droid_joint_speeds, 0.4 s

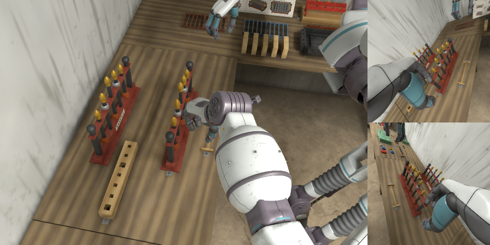R joints 92 124 -66 125 116 -50 -22, 401 -572 334, 0 0 -100, 94 35 0, 46, tips 21 25 153, 34 91 154, 9 91 154. L joints 122 36 -86 122 81 -61 31, 575 -83 335, 0 0 -100, -50 86 0, 45, tips 21 -25 153, 34 -91 155, 9 -91 154. Torso joints 452. Camera 724 554 1172, -9 -63 -77, -99 15 0

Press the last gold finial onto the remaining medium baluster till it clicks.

done
